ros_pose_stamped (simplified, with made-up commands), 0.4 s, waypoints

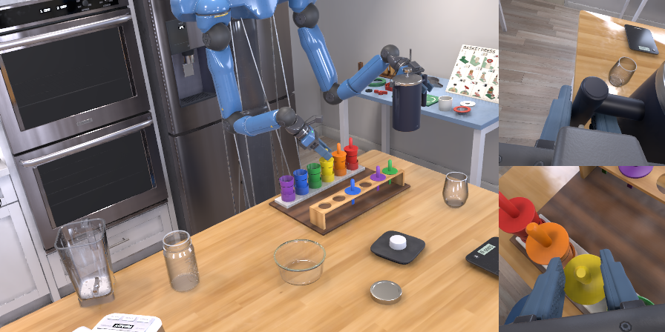R 499 -1 137, 35 56 -75, 85 -53 0, 40. L 598 410 320, 88 4 -47, 7 -100 5, 24. Base. Camera 2049 -1092 1049, -81 39 -44, 48 87 -11
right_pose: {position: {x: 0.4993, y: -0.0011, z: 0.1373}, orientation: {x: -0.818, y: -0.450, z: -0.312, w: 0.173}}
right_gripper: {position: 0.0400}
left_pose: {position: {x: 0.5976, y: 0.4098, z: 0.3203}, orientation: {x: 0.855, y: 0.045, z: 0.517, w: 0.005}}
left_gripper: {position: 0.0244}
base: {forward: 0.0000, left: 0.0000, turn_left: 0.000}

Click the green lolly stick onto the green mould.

right_pose: {position: {x: 0.5001, y: -0.0014, z: 0.1457}, orientation: {x: -0.818, y: -0.450, z: -0.312, w: 0.173}}
left_pose: {position: {x: 0.5968, y: 0.4088, z: 0.3224}, orientation: {x: 0.854, y: 0.052, z: 0.518, w: 0.016}}
left_gripper: {position: 0.0000}
base: {forward: 0.0001, left: -0.0002, turn_left: 0.000}
